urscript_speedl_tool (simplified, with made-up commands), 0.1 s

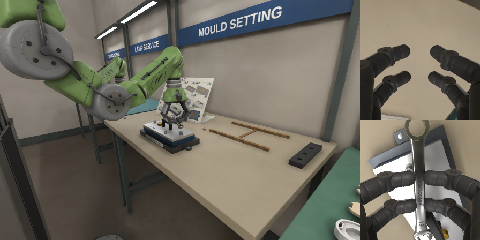R -23 218 685, 2 100 1, -96 2 -27, 7, tips 18 -12 130, 18 11 130, -18 11 131, -18 -12 130. L -365 216 1061, 1 100 0, -84 1 54, 23, tips 19 19 146, 18 -20 147, -18 -19 146, -18 19 147. Base. Camera 325, -1 29 96, 100 3 0

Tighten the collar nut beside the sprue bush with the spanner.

right: speedl(in_tool([-0.082, 0.103, -0.003, -0.06, 0.01, 0.65]), a=5)
right: rq_move(255)
right: set_thumb([0.000, 0.000, 0.000])
right: set_index([0.000, 0.000, 0.000])
right: set_middle([0.000, 0.000, 0.000])
right: set_ring([0.000, 0.000, 0.000])
left: speedl(in_tool([0.071, 0.252, 0.000, 0.00, 0.00, 0.00]), a=5)
left: rq_move(209)
left: set_thumb([0.000, 0.000, 0.000])
left: set_index([0.000, 0.000, 0.000])
left: set_middle([0.000, 0.000, 0.000])
left: set_ring([0.000, 0.000, 0.000])
set_base([0.000, 0.000, 0.00])
